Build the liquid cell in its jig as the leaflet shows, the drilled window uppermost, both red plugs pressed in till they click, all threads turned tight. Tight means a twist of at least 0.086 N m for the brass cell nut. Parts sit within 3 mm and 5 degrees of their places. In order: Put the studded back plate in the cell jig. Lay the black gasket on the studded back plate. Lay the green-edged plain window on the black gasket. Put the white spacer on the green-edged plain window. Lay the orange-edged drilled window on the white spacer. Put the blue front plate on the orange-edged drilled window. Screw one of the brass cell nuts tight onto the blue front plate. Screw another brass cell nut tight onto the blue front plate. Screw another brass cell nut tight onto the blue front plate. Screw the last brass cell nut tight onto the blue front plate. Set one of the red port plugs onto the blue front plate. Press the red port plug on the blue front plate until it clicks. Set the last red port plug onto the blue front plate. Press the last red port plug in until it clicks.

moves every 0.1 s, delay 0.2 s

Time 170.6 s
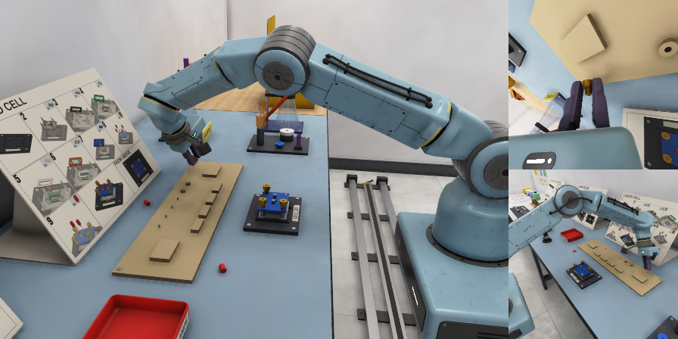C523 R464606506529586541460550423015e515530447

R520497490495472475500
R520497491495472475500
R520498490494472474500
R519498491495473475500
R519499491495472475500
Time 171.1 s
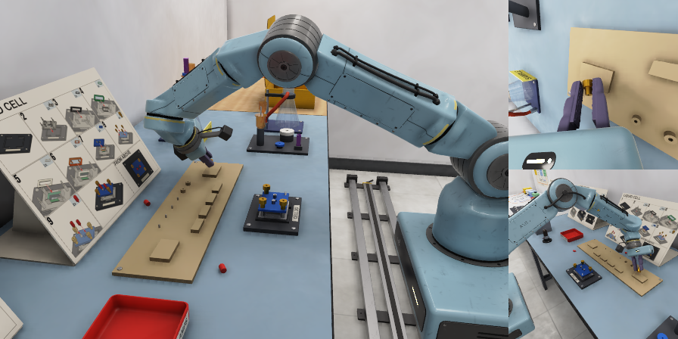C523 R475605501542574553529544415015e516525440

R519500490495472475500
R518501490495472475500
R517503491495474477500
R512507494496482484500
R505511497498491492500
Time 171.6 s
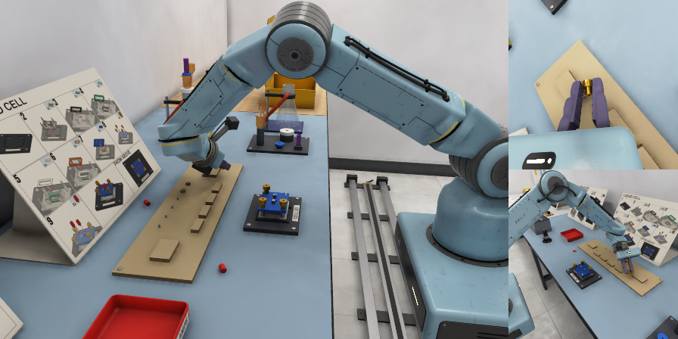C523 R486605496541559569582509443015e519520431

R502510499499497497500
R501506499500499499500
hold
hold
hold
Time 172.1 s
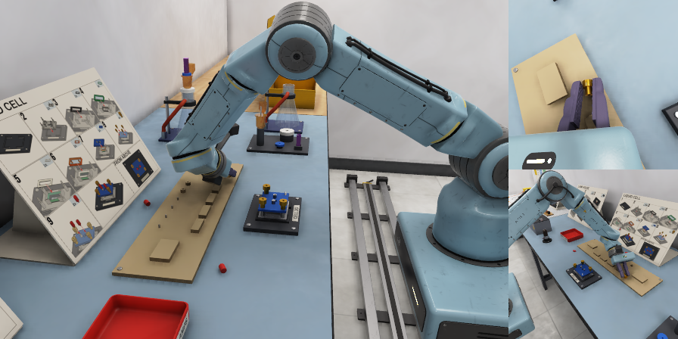C523 R488609494538556573589498455015e519520429

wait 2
R500502500
R500504500
R500504500
R500503500
hold
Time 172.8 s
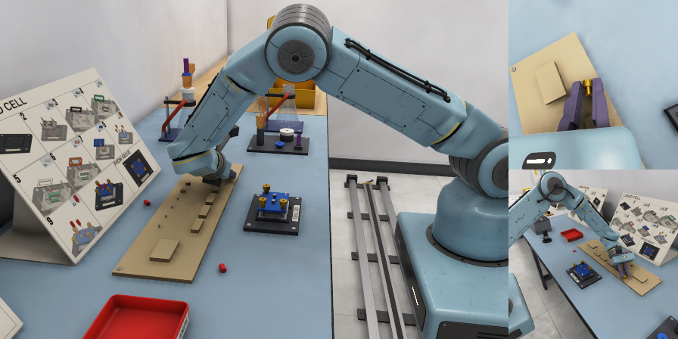C523 R488610494538556573589498455015e518520429

hold
R500500500500500500510
R500500500500500500506
hold
hold
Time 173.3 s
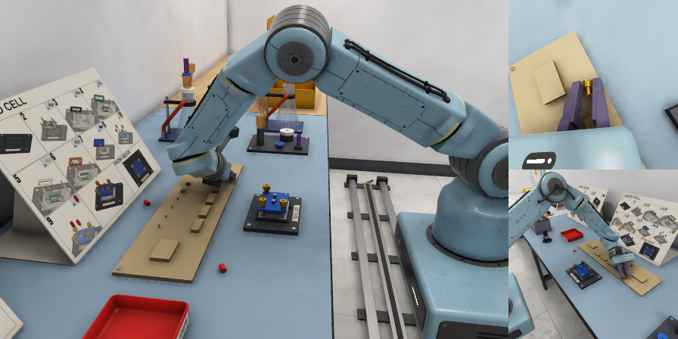C523 R488610494539556573589498455015e518521429

R500499500
R501494500
R501489499499500501504
R501488499492500504500
R501491500485500507500
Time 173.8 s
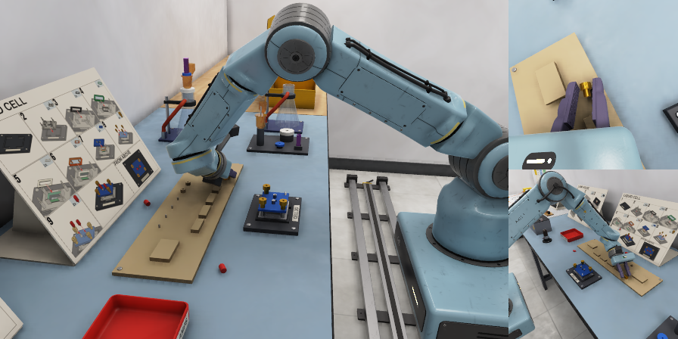C523 R488609494538557573589498455021e518520428

R501495502479500511500
R500499500476500512500
R500500500475500513500
R499501499475500513500
R500500499474500513500
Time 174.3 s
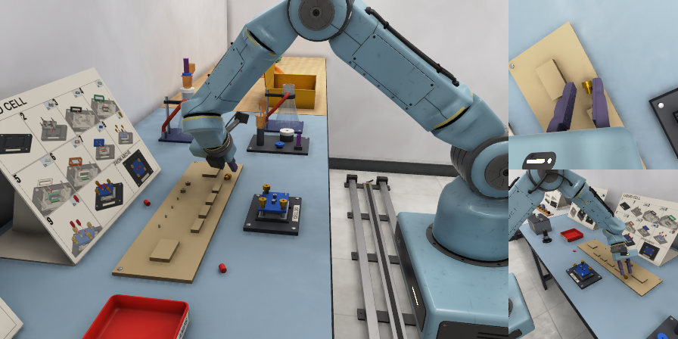C523 R488605494527583549589498455025e528507441

R500500499474500513500
R499499500474501514500
R499499499474501514500
R500498499475500513500
R499498499474500513500
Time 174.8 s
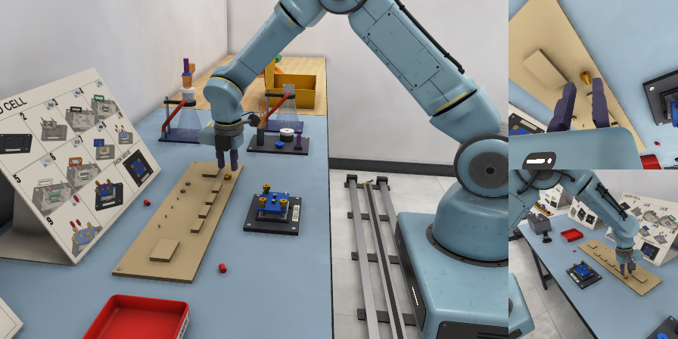C523 R488605493504600504589498455025e543500466

R499498499474500514500
R500499500475500513500
R500503499482500509500
R499509500490501505500
R499508499495500502500
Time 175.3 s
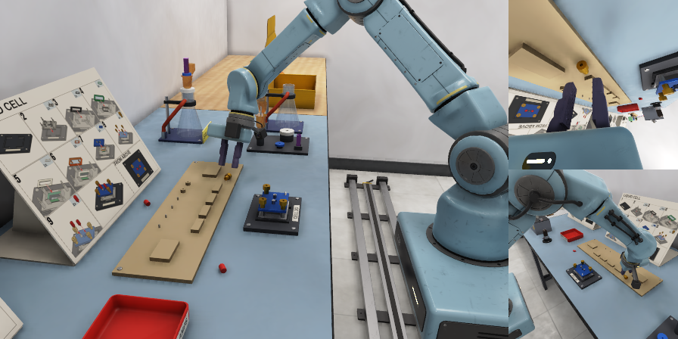C523 R488603493481590461590500456025e558505491

R500506500
hold
hold
hold
R499503500499496500500
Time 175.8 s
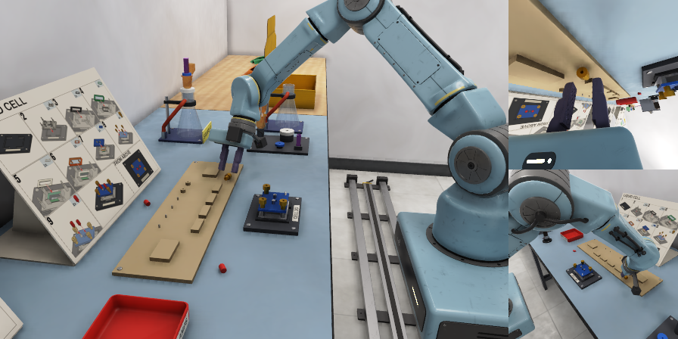C523 R487606493478586455590499456025e560510497

R498507501499492500500
R498509501500494500500
R499508500
R500506500
R499505501
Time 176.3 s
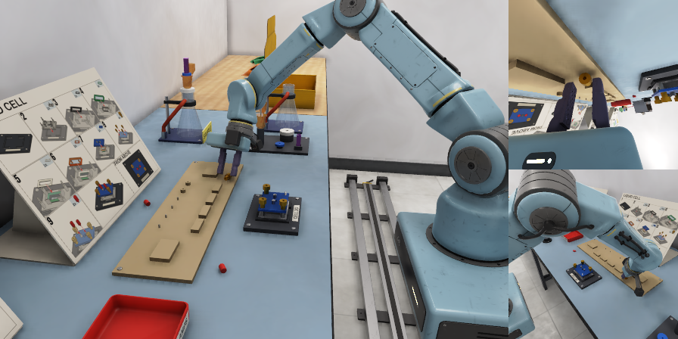C523 R487609493482586453593499463025e558513499

hold
hold
R500500500500500500485
hold
hold
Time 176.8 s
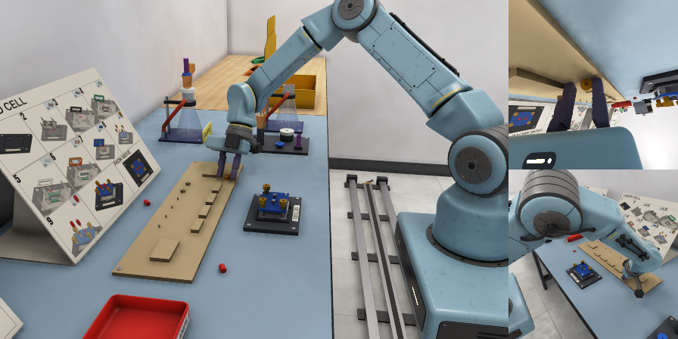C523 R487611493482586453593499463025e557514500

hold
hold
hold
R500500500500500500490
hold
hold
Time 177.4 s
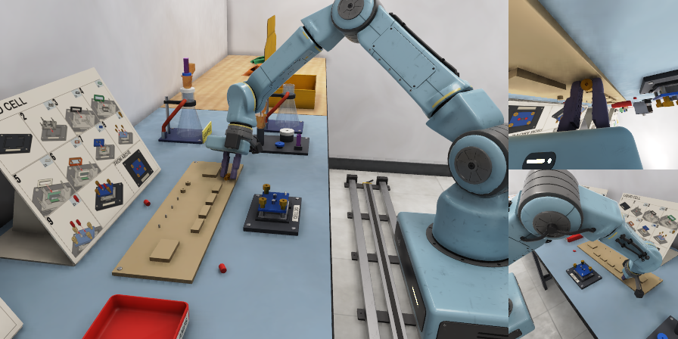C523 R487611493482586453593499463015e557514500

hold
R502491497497505497500
R505484494494512494500
R509484491490521489500
R512489487486528484500
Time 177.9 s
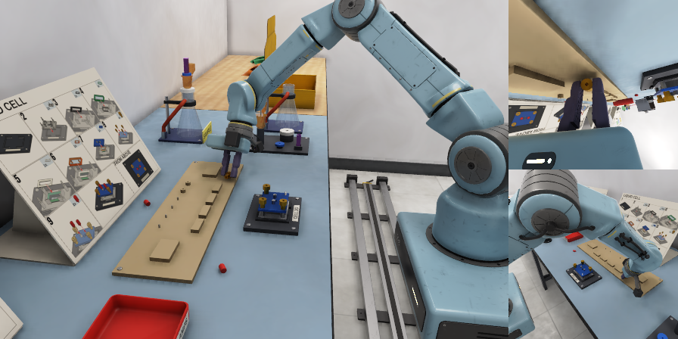C523 R487608493482585451590495458015e558514499

R513491485484531481500
R513491485484531480500
R513492486484530479500
R513493485484530479500
R512493486484529479500
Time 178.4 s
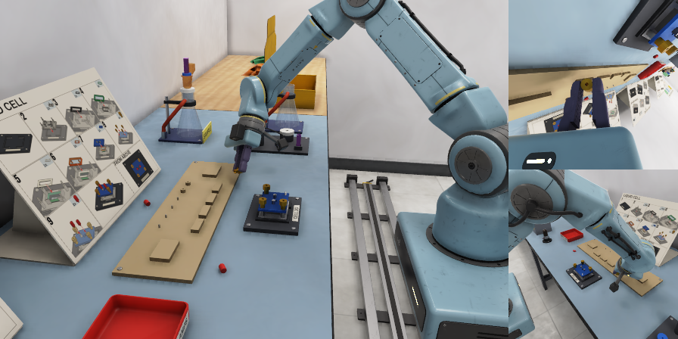C523 R493603486480578441556460427015e560507495

R513493486483529477500
R513494486484528477500
R512495486484528477500
R512495486483528476500
R512495486483527476500
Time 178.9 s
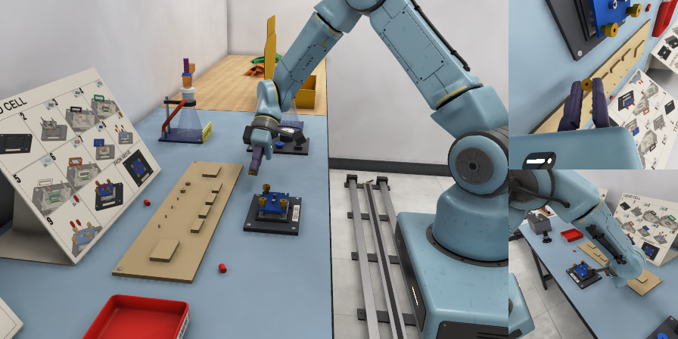C523 R501599478474567430482426435015e562502491

R513495486483526476500
R513496487483526475500
R512497487483525475500
R512496486482525475500
R512497487482525475500
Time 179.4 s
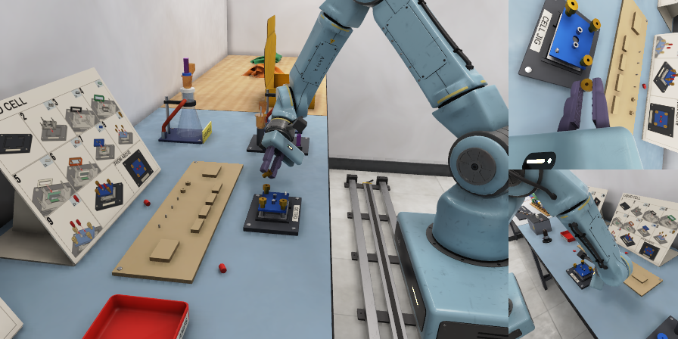C523 R508596470467557425425436484015e562497485

R512498487481525474500
R512498487481524475500
R511500487482522476500
R508506491487515483500
R504511495493508490500
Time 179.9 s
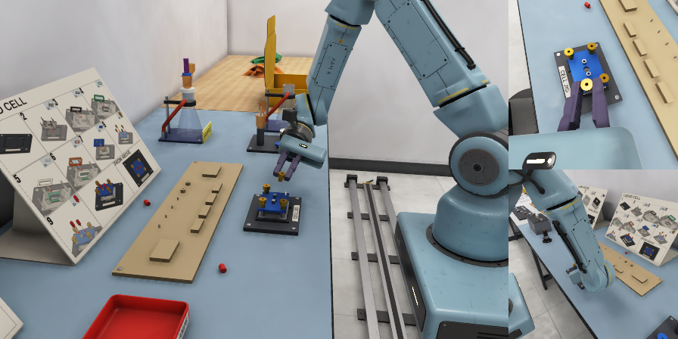C523 R514595463458550424410482539015e561494480

R502509498497504495500
R501505499499502498500
hold
hold
hold
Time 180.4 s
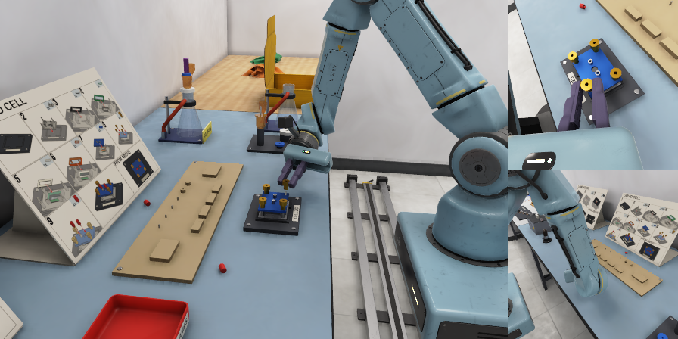C523 R516599461455548425414500551015e559496481

R500502501
R500505501501500501500
R500505501
R500503500
R500503500
R500503500
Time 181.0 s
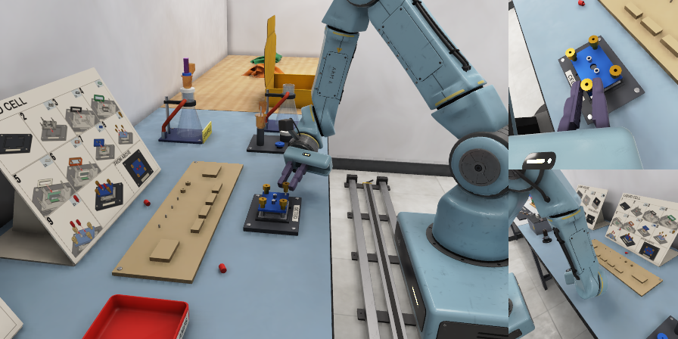C523 R516600461455548425414498551015e558497482

R500502500
R500502500
hold
hold
R500501500500500500510
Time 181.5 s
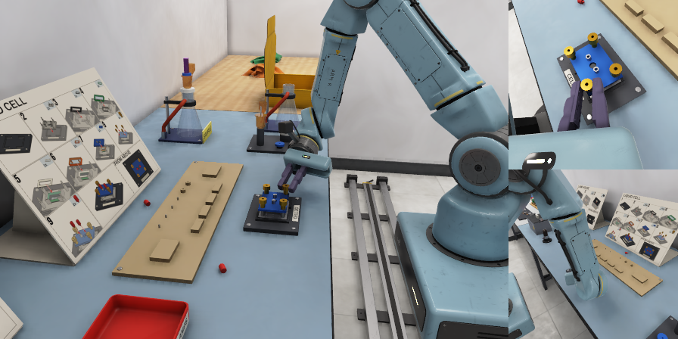C523 R516601461455548425414499551015e558498482

R500501500500500500506
hold
hold
R500498500
R499492500
R499485500502498501504
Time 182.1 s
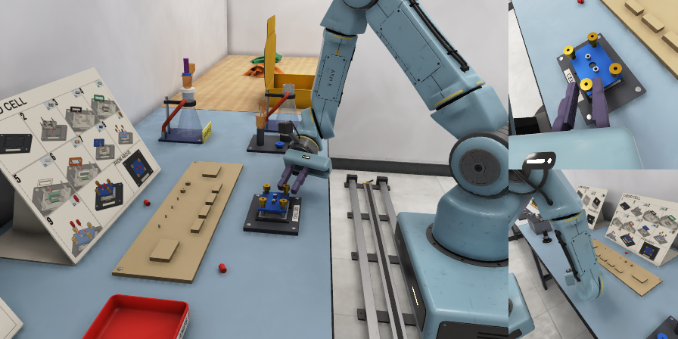C523 R516602461455548425414499551021e557498483

R500484499506490504500
R502488497511481506500
R502494496514474508500
R503497496517470510500
R503500497518469511500
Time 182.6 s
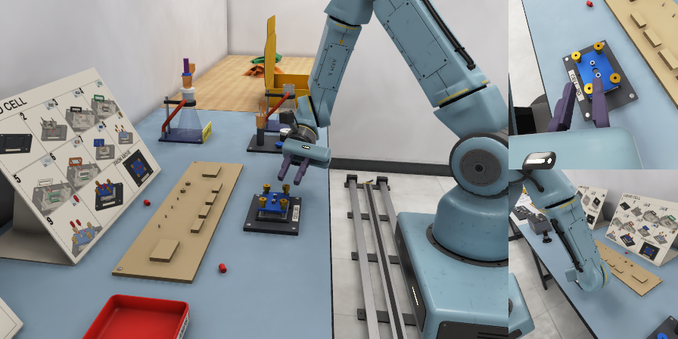C523 R516596461461551424409493542025e560493477

R503500497518468511500
R503500498518469510500
R503500498518470510500
R502499498518469510500
R501500499517469510500
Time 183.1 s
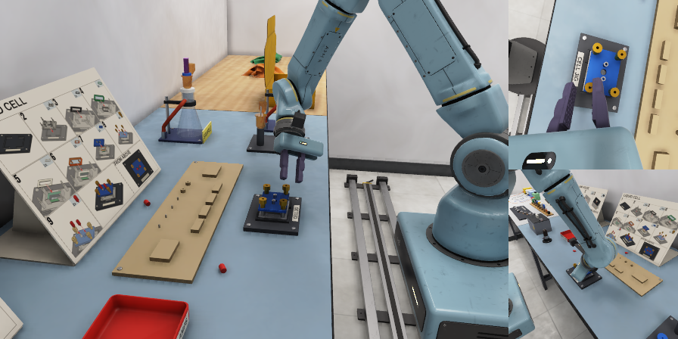C523 R518595459491571430407470481025e560489469

R501500500517469510500
R501500500518469510500
R500500499518469510500
R500500499518469510500
R500500500518469510500
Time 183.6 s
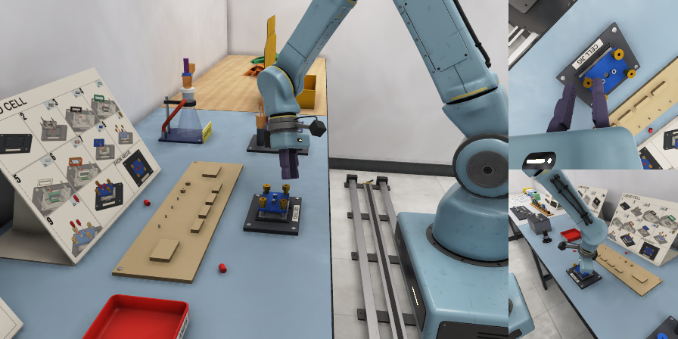C523 R519595459509592461448472420025e561483458

R499501500517471510500
R499505500512479507500
R499509499507488504500
R499508500504494502500
R500505500502498501500
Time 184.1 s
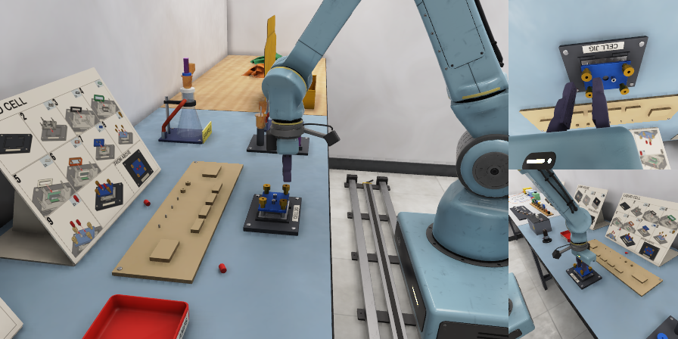C523 R518596458504600495501495400025e565479448

hold
R500501500500500500500
R500500500
hold
hold
R501505499
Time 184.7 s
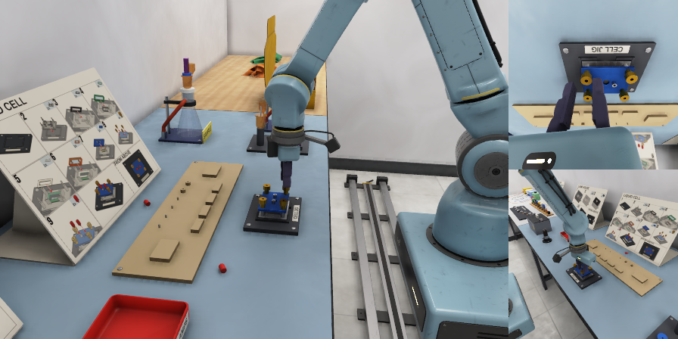C523 R518598458502600499506499400025e563479447

R501510499
R500509500
R500505501
hold
hold
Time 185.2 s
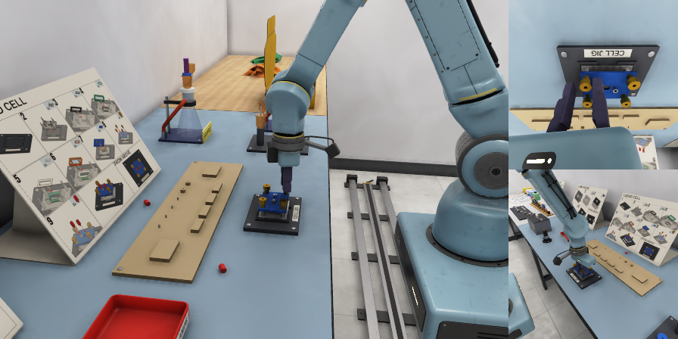C523 R518602458502600499506498400025e561481447

hold
R500500500500500500496
hold
hold
hold
R500500500500495500500
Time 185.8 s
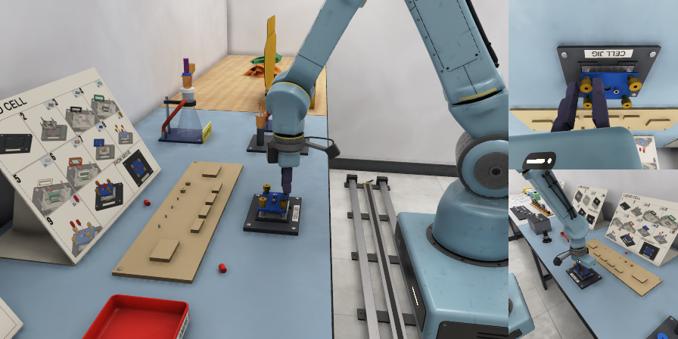C523 R518602458502600499506498400021e561481448

R501500500500485500500
R502500501500473500500
R503500501500460500500
R504500502500451500500
R503500503500450500500
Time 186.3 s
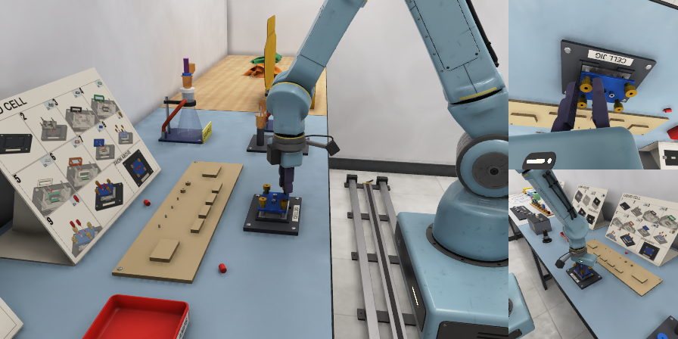C523 R519602459502600499536498407021e561481449

R503500503500450500500
R502500503500449500500
R502500504500448500500
R501500504500449500500
R500500504499450500500
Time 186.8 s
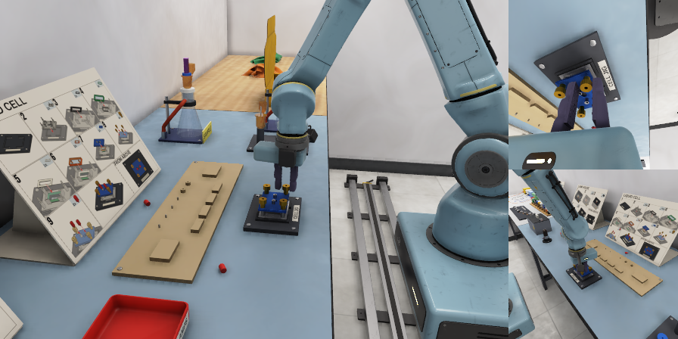C523 R520602460501600500597499476021e565481457

R499500504499449500500
R498500504500449500500
R498500503500450500500
R498500503500455500500
R497501501500465500500
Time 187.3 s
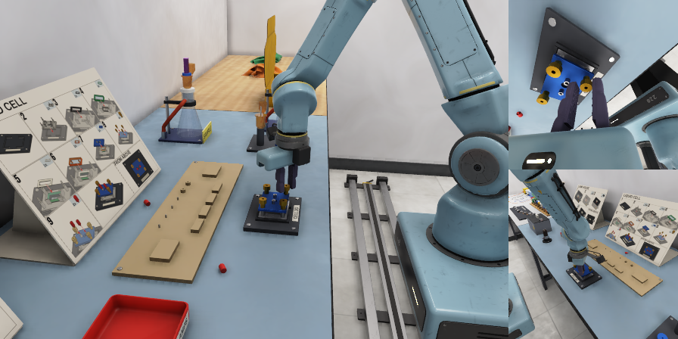C523 R520601462500600500575500566021e568483466

R497500499500478500489
hold
hold
R500500500499500500500
hold
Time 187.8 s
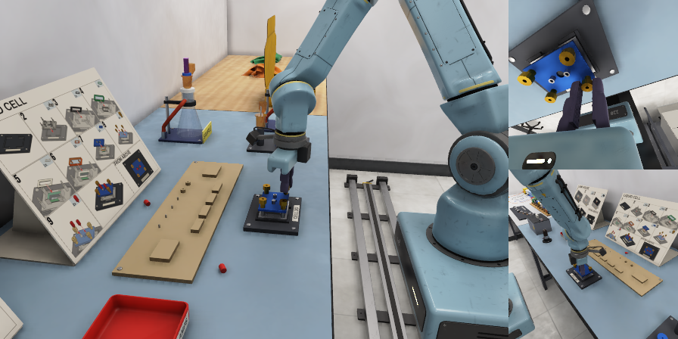C523 R519601462500600500538500592015e569485472

hold
R501501500500507500490
R501501499500518500500
R502501498500532500500
R502501498500545500500
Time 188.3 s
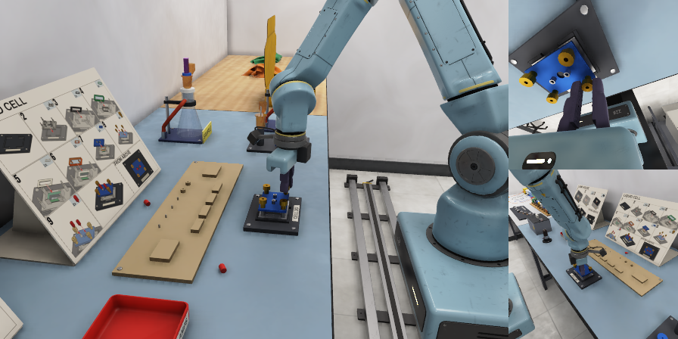C523 R519601462499600499545501589015e569485472

R502501497500554500500
R501501497500557500500
R500501497500557499500
R500501497500556499500
R499501497501556500500
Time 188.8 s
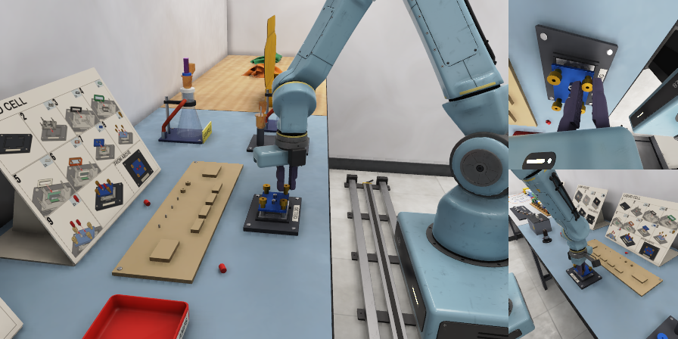C523 R520602461500600499598500519015e567482463

R498501497501556500500
R498501498500556500500
R498501498500556500500
R497501499500557500500
R497501499500557499500
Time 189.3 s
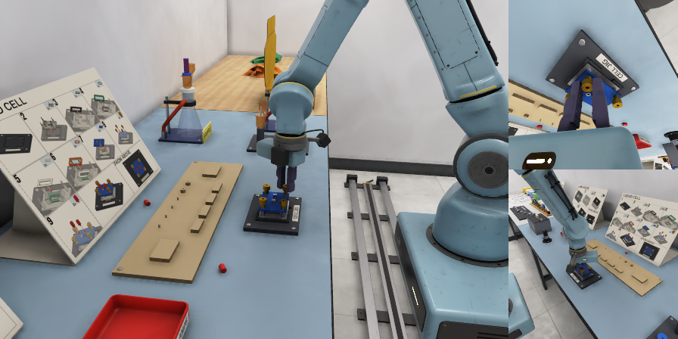C523 R519602459501600499565499424015e563481454

R497501500500557499500
R497501501500556500500
R497501501500557500500
R498501502500556500500
R498501502500556500500
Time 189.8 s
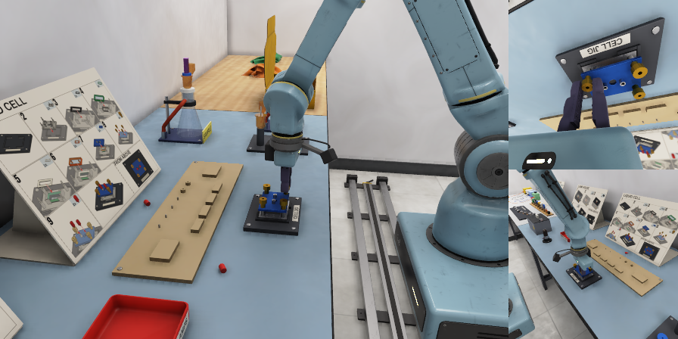C523 R518602459501600499474499403015e560481445

R499501503499556500500
R499501503499557500500
R500501503500556500500
R501501503500557500500
R501501503500556500500
